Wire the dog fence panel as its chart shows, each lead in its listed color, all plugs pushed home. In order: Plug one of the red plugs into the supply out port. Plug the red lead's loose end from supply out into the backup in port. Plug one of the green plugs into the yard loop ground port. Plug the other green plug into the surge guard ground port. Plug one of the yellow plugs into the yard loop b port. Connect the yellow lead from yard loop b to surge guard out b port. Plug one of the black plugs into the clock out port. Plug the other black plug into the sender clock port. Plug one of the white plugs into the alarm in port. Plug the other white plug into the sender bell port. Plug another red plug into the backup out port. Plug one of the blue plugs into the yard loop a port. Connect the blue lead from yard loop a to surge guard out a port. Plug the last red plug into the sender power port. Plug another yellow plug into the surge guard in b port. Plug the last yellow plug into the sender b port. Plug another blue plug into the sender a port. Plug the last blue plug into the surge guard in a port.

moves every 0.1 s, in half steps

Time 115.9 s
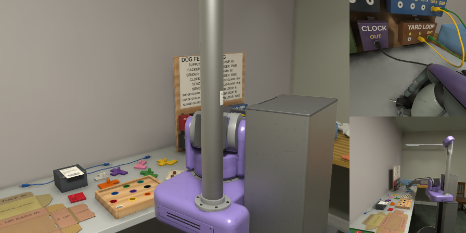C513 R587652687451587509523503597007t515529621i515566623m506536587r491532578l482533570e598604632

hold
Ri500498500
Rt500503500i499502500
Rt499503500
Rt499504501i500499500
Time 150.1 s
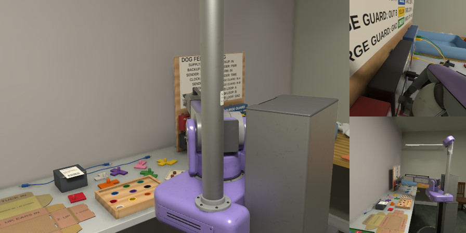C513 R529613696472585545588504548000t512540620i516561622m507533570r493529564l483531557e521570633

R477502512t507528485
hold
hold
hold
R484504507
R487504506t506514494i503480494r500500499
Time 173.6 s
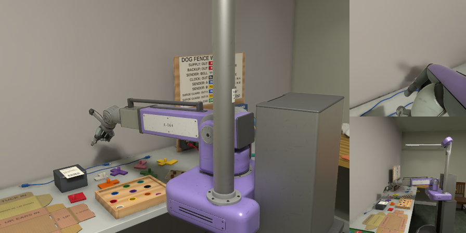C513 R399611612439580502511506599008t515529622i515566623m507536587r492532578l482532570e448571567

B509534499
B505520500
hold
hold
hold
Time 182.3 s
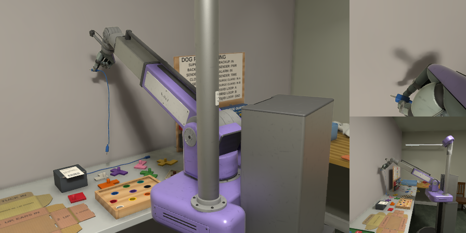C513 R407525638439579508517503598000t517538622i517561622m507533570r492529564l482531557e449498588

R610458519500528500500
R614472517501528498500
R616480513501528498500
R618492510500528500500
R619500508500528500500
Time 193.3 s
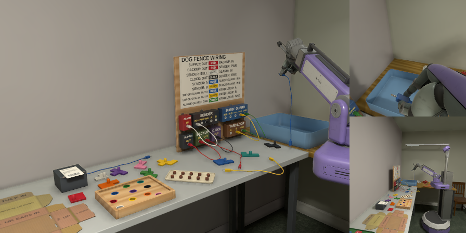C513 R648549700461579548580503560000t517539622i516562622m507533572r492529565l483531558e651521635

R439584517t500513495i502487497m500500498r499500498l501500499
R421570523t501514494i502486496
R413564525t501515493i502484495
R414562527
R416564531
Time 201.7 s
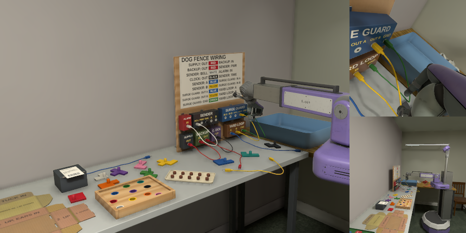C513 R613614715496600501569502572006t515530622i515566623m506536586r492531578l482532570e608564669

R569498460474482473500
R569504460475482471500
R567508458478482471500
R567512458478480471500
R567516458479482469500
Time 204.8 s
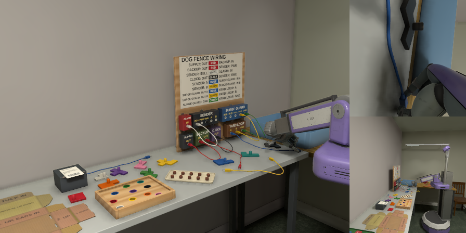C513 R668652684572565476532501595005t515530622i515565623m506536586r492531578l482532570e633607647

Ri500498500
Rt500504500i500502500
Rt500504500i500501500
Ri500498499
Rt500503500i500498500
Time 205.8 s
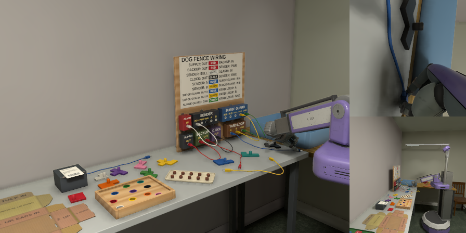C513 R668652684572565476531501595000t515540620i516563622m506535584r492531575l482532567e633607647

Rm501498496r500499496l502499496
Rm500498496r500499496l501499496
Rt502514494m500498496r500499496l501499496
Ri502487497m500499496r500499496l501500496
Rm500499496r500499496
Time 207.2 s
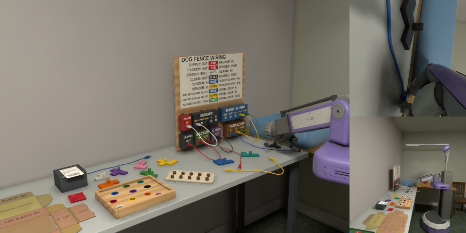C513 R668652684572565476531501595000t515540621i516563622m507532571r492528564l483531557e633607647

R496480502
R482470510
R466466522500496500500
R457464528499482502500
R457464528499470502500
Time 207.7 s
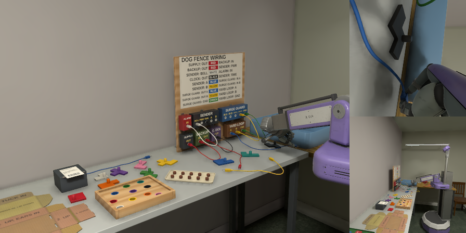C513 R662646688572566479527501596000t515540621i516563622m507532571r492528564l483531557e629602649

R462466521499462502500
R466470517498460499500
R471470517498460499500
R473472519497460501500
R473472519499460502500
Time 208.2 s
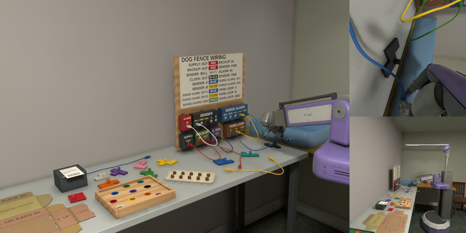C513 R653638694576565502494504600000t515540621i516563622m507532571r492528564l483531557e629595643

R473472519500460500500
R473472519498460499500
R473472519497460501500
R473472519497460501500
R473472519497460501500
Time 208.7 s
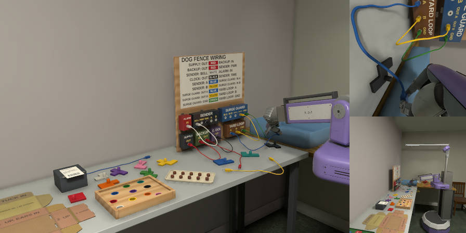C513 R646631700571566526460506592000t515540621i516563622m507532571r492528564l483531557e632588639

R474474520498460499500
R474474520500460500500
R474474520500460500500
R473472521498460499500
R473474521498460499500
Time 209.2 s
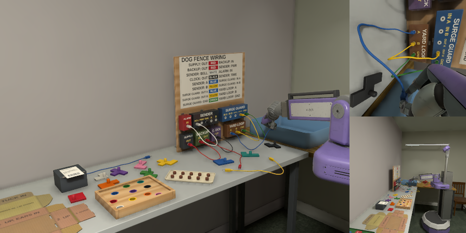C513 R638625706558566548432508573000t515540621i516563622m507532571r492528564l483531557e637583640

R473474521498460499500
R473474521498460499500
R475476522498460499500
R475476522498460499500
R472476523499460497500
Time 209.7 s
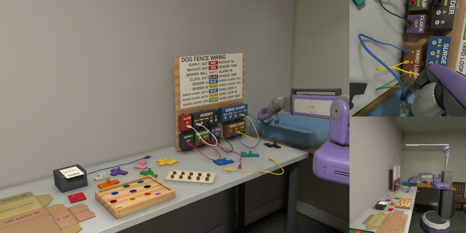C513 R631619712540566564412510546000t515540621i516563622m507532571r492528564l483531557e643577645

R472478523501460498500
R471478525500458500500
R471478525498458499500
R473480526499460497500
R471480525501460498500
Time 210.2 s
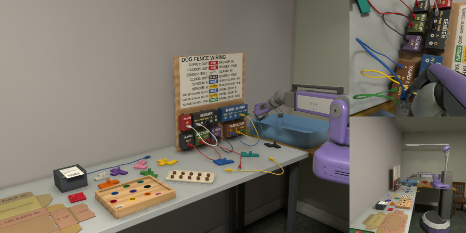C513 R623614718518566573402512513000t515540621i516563622m507532571r492528564l483531557e646573656

R470482526501460498500
R470484526498460499500
R469486528499460497500
R469488528501460498500
R469490528501460498500
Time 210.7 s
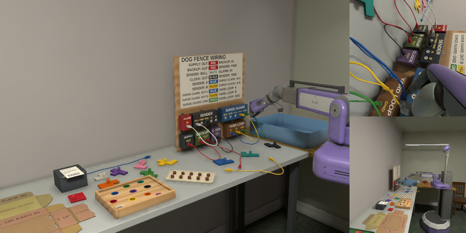C513 R614610726493565575403514479000t515540621i516563622m507532571r492528564l483531557e648570671

R469494528500460500500
R466498529500460500500
R465504528501460498500
R464510530501462498500
R465516528501472498500
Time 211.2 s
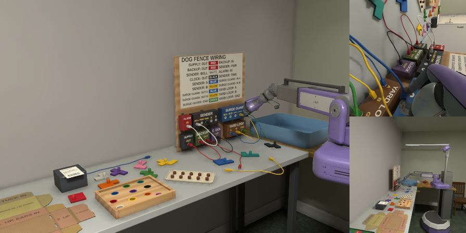C513 R605610733468565569416515447000t515540621i516563622m507532571r492528564l483531557e646570690

R468520523500484500500
R478514513
hold
hold
hold
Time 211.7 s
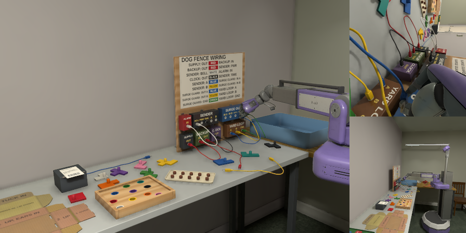C513 R600614736464565567420515442000t515540621i516563622m507532571r492528564l483531557e643572696

hold
hold
R499496497
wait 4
R498498503
R495498509
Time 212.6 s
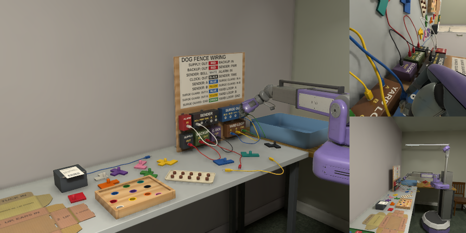C513 R599613736464565567420515442000t515540621i516563622m507532571r492528564l483531557e643572696

R491498511
R491498511
R492498509
R493498508
R493498508
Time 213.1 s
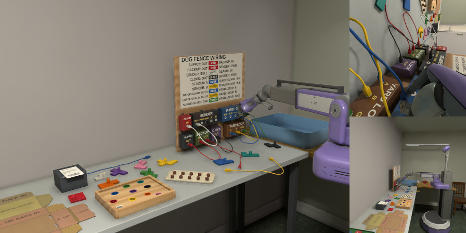C513 R597613739464565567420515442000t515540621i516563622m507532571r492528564l483531557e641572699

R493498508
R495498509500498500500
R497498510500494500500
R499498506
hold
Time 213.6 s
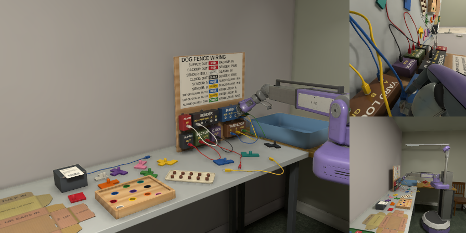C513 R596613741462565566422515440000t515540621i516563622m507532571r492528564l483531557e640572702

hold
R499498502t503516493i503483495m500501499r499501499
Rt504525487i505472490m500501500
R500498504502498501500t504527485i505471488
R499498506502496501500t504529484i505469487
R497498510500494500500m500500499
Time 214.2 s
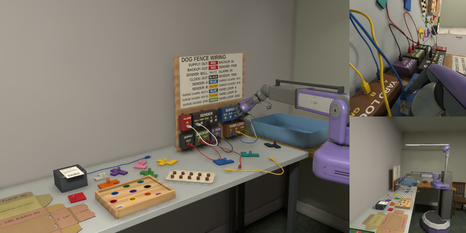C513 R596613742461565565423515439000t516541621i516562622m507533571r492529564l483531557e640572703

R496498511500494500500
R495500513500494500500
R493500515500492500500
R492502516500492500500
R491502518501494498500
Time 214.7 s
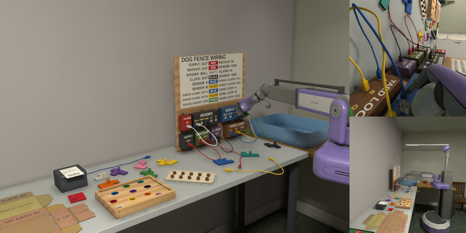C513 R595613744457565562427515434000t517542620i517563622m507533570r492529564l483531557e639572708

R491502518501494498500t503526486
R491504518
R491504515502498501500t500523488
hold
R493506512t497521489
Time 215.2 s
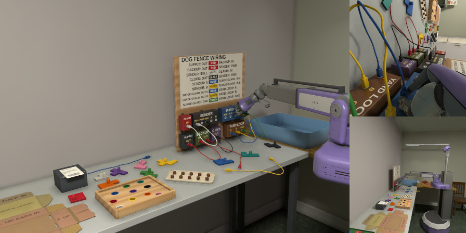C513 R594613745455565561429516431000t520545619i516565623m507533570r492529564l483531557e639572711

Rt499525486
hold
R495504509t499513494i502482495r500500499
R499502502t500499500i500499500r500500501
R501502498i501500500r499500500
R500502496t500499500i501500500r500500499
R502500497r500500499
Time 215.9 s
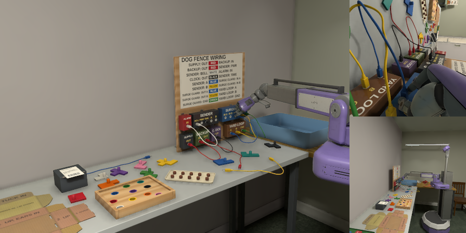C513 R594613745455565561429516431000t520543620i517568623m507533570r492529565l483531557e639572710

R502498497t500499500i499500500
R503492495i499501500
R505484491
R507476476498502499500
R508476456495504497500t499497500m500500503r500500502l500500502
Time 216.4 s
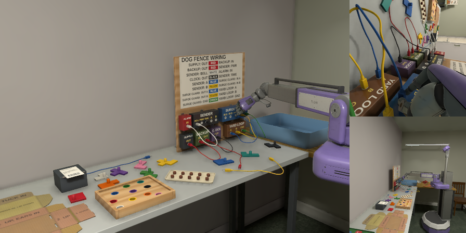C513 R595611743456565562429516432000t520542620i516569623m507533570r492529565l483531557e640570708

R504480435491510492500t498494501r500500503
R498488422482518487500t497490502m499502510r500500503l500500508
R493492414477524484500t496491502i499499500m500501507r499502506l500500505
R490496415474526485500i499498500m500500508r499502506l500501508
R489500417474526485500m500501506r499502505l500501506
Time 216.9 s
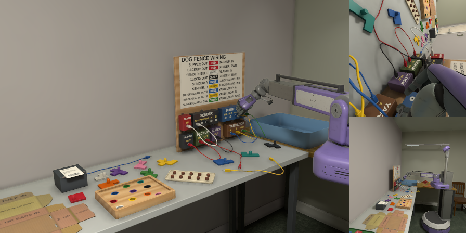C513 R595609724472578557420514441005t516531622i515568623m507533580r491530572l482531564e635564690

R488504418472526485500t499498500i500498500r500501503l500501506
R488506418472526485500m500501503r500501503
R487506420471526487500m499502503r500500502
R487506420471526490500l500501502
R489508421470528491500
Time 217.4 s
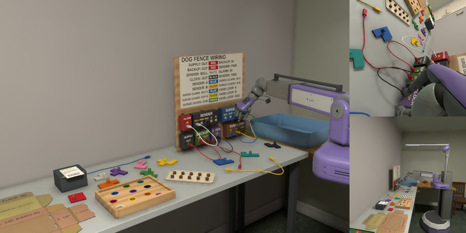C513 R593611704493592540410512458007t515529622i515566623m506536586r491531578l482532570e627561675

R489512421470528491500
R488514423469526493500
R488514423468526495500
R490516424468526495500
R490518424470526496500
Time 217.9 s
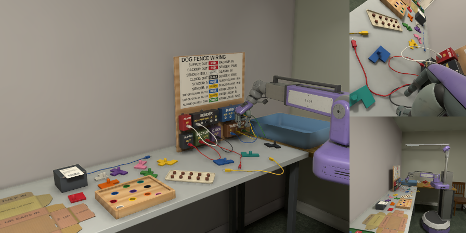C513 R590615684506599514403509478007t515529622i515566623m506536586r491531578l482532570e623563663

R488518423469526498500
R490520424468526499500
R491522425468526502500
R491524425468526502500
R490526427468526502500
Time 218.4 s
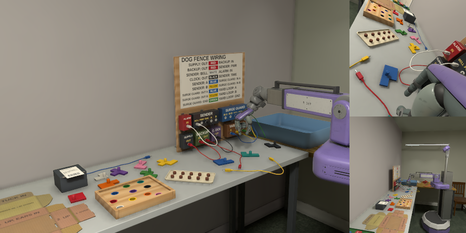C513 R588621663506599486400506499007t515529622i515566623m506536586r491531578l482532570e622569651

R492528428469526505500
R492532428471526506500
R492536428470528508500
R493538430469528509500
R495542431472524509500
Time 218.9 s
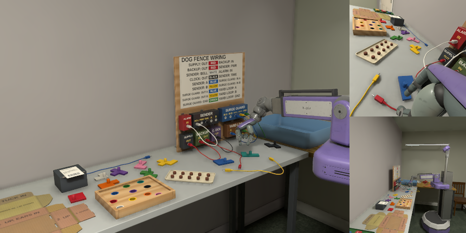C513 R585629645495592461402504521007t515529622i515566623m506536586r491531578l482532570e626580639

R495550431479518508500
R493552438485512505500
R496546453
R498532473
R500516488
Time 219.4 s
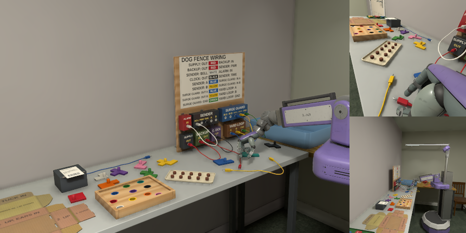C513 R583641631487586451404503529007t515529622i515566623m506536586r491531578l482532570e627591628

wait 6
R500500500
hold
hold
R502498501
hold
R495506501
R479518504
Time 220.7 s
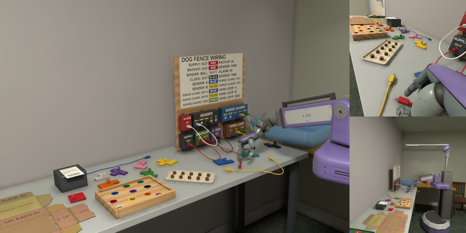C513 R583642631488586451404503529007t515529622i515566623m506536586r491531578l482532570e627592628

R472532504
R475542503
R485542502
R495534501
R499520502502498501500
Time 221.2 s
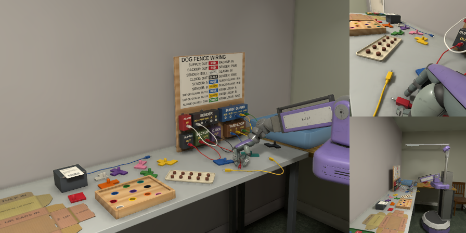C513 R578651632488586451404503529007t515529622i515566623m506536586r491531578l482532570e622600630

R500508500
hold
hold
Rt499503500i500496499
Rt500504500i501495499
Rt499504500i500498500
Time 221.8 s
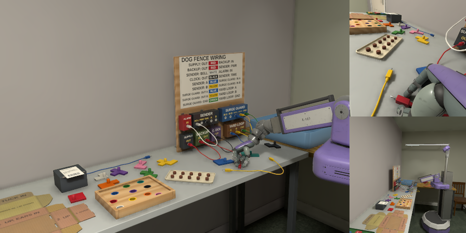C513 R578652632488587452404502528003t515532622i516562622m506536586r491531578l482532570e622601630

Rt500504500i500502500
Rt500504500
Rt499504500i500498500
Rt499504500i500496499
Rt499504500i500495499
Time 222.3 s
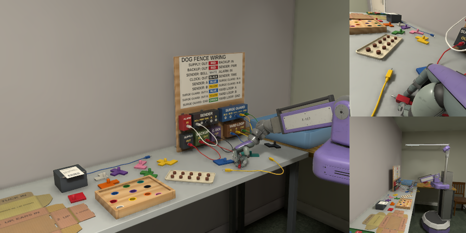C513 R578652632488587452404502528000t515536622i516562622m506536586r491531578l482532570e622601630

Rt499500500i500501500
Rt500506497i501495499m501500499r500499498l501500499
Rt501512494i502488497m501498496r500499496l501499496
Rt502515493i503484495l502499496
Rt501509497i501490498m500498496r500499496l502500496
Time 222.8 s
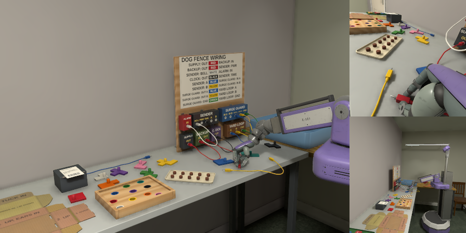C513 R578652632488587452404502528000t516538621i517561622m507535583r491531575l483531566e622601630

Rt500504499i500494499m500498496r500499496l502500496
Rm500498496r500499496l501499496
Rt501505498m500499496r500499496l501499496
Rt501506498i501495499m500499496r500499496
Rm500499496r500499496l500500498
R501490498
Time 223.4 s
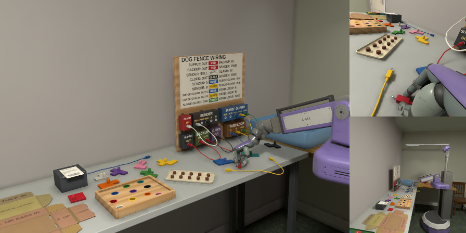C513 R578652632488587452404502528000t515537621i516560622m507532576r492529569l484530560e622601630

R499478502500502500500m500500497r500500497
R483466509500504500500
R469460516500508500500
R465460523498520499500
R471464525498532499500r500500497
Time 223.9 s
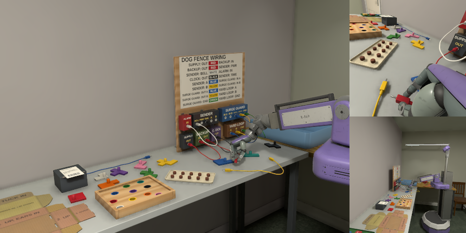C513 R572644635485587452406503535000t515537621i516561622m507532573r492529568l483530559e619595631

R478466522498540499500
R481470519499542497500t501508497i500494498m500500499l501501500
R484470523501542498500t502510496i501492498m500500498r500500497l501501499
R486472524500540500500t501506498i501495499
R486472524498540499500t501507498i501493499
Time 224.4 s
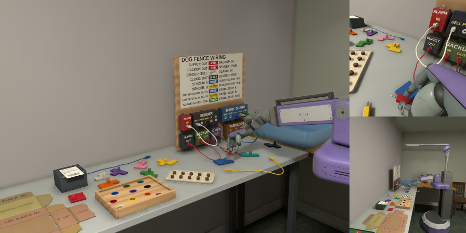C513 R567637641471587459424505565000t516538621i516561622m507532572r492529566l483531557e618588625

R486472524498540499500t501505499i501494499m500500499r500500498
R486472527498540499500
R489474526498542499500t501508497i501493498
R488474528498542499500t500507498i500495499r499501498l500500501
R488474528500540500500t501508497i501493498
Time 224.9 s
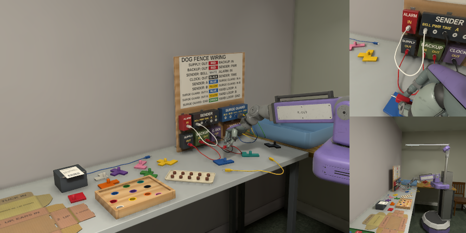C513 R563630648459586470451508587000t516537622i516561622m507532571r492529565l483531557e614582620

R488474528500540500500t501509497i501491498
R488474528498540499500t501507497i501492498m500500499r500500498l501500500
R487476529498542499500t501506498i501493499l501500501
R489478531498542499500t501508497i501492498
R489478531498542499500t501510496i501491498l501500501
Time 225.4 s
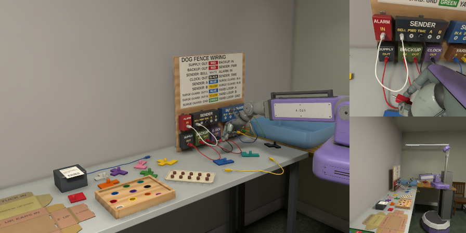C513 R559624656452586484484509598000t516537622i516560622m507532570r492529564l483531557e607577617

R489478531497542501500t501512495i502489497
R488480532497542501500t501513495i502487497
R489480533497540501500t501514494i502485496
R489480533498540499500
R488482532500542500500
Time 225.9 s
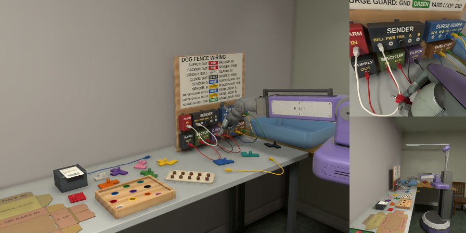C513 R556619664449586500519512597000t516537621i516559622m507532570r492529564l483531557e597573618

R488482532499542502500t502514495i502489497
R487484534499540502500t502516494i502488497
R487484534497540501500
R487486534497542501500t501513495i501490497l500499500
R485486533499542502500t501511496i501492498
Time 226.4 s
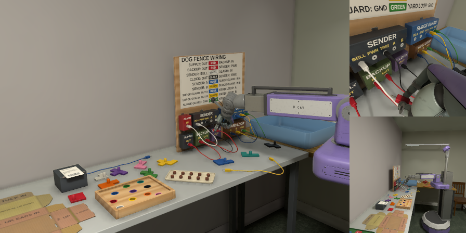C513 R553616674452586516552513584000t516537622i516559622m507532570r492529564l483531557e584569623

R486488536499540502500t501513495i501490497
R485488537499540502500t502515494i502488497l501500501
R483490541497540501500t501509497i501492498m500500499
R476492551499532502500t501507498i501493499
R472492562499524502500t501506498i501494499m500500501
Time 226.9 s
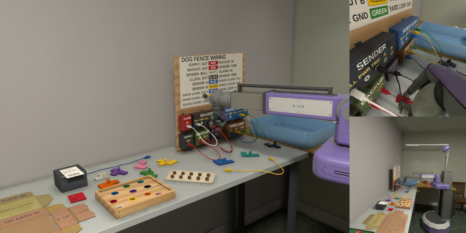C513 R548613684458586530577515562000t516537622i516560622m507532570r492529564l483531556e569567632

R473494561500512500500t501508497i501493498m500500501
R477498549t500506498i500495499
R488498528t500508497i501493498
R497498510t500506498i501495499m500500501l501500502
hold
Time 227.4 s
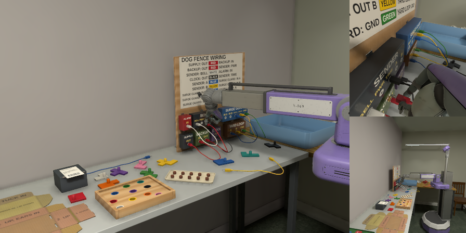C513 R543613695460586532580515558000t516537622i516561622m507532571r492529564l483531557e561567642

R503498499m500500501r499500500
Ri501493498m500500501
hold
hold
R504498498
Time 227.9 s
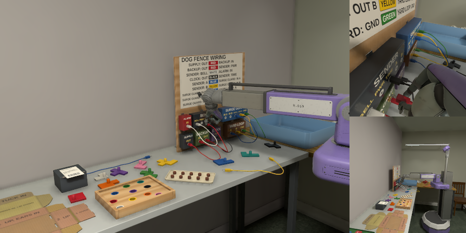C513 R543613695460586532580515558000t516537622i516561622m507532572r492529565l483530557e562567642

hold
hold
hold
R497498505
R494498510
R491498511
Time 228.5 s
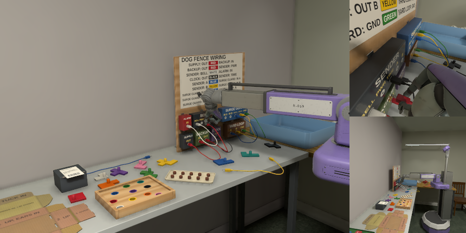C513 R543613695460586532580515558000t516537622i516561622m507532572r492529565l483530557e561567643

R491498511
R492498509
R494498510
R495498509
R495498509
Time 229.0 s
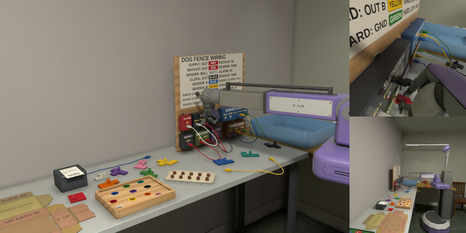C513 R540613698460586532580515558000t516537622i516561622m507532572r492529565l483530557e558567646

R495498509500504500500
R495498509500506500500
R497498505
hold
Rt502507498i501493499l501500502
